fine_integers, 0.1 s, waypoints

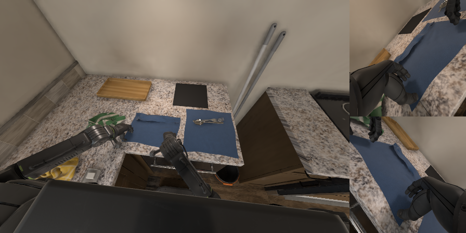R 368 72 946, 1 0 -100, 97 24 1, 40, tips 13 13 105, 18 66 105, 3 66 105, -11 66 102, -23 68 92. L 390 296 947, 1 0 -100, -96 27 -1, 40, tips 12 -13 104, 17 -66 105, 3 -66 105, -11 -66 102, -23 -68 92. Base. Head 6 54. Camera 124 10 1540, 58 6 -81, 10 -100 0
36767,7196,94637,19366,24692,113,4000,1281,1304,10454,1792,6564,10521,328,6564,10513,-1092,6584,10216,-2314,6780,9197,39037,29633,94743,-18889,25007,-177,4038,1250,-1292,10400,1741,-6585,10497,298,-6593,10527,-1070,-6606,10235,-2298,-6784,9175,0,0,0,997,9484

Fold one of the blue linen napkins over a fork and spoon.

36907,7230,93949,19375,24675,142,3922,1307,1328,10453,1714,6579,10520,332,6572,10509,-1089,6603,10219,-2308,6799,9194,39293,29561,94011,-18890,25008,-183,3971,1261,-1267,10401,1738,-6605,10499,301,-6601,10523,-1066,-6528,10239,-2298,-6702,9172,13,1,0,967,9481
